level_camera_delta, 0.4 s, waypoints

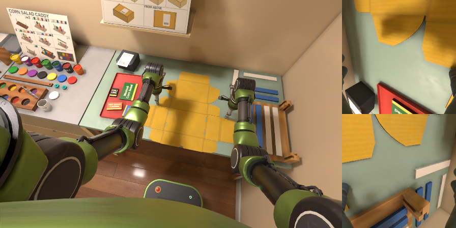R 342 833 515, 11 84 53, 17 -54 82, 126, tips 0 -93 133, 12 94 134, -12 94 134. L -66 835 608, 11 84 53, -17 54 -82, 126, tips 0 94 133, 12 -93 134, -12 -93 134. Base. Camera 891, 0 89 46, 100 0 0

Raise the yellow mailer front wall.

R500500479500500500500t500501501i500500500m500500500 L502500478500500500500t500501499i500500500m500500500 B500500500
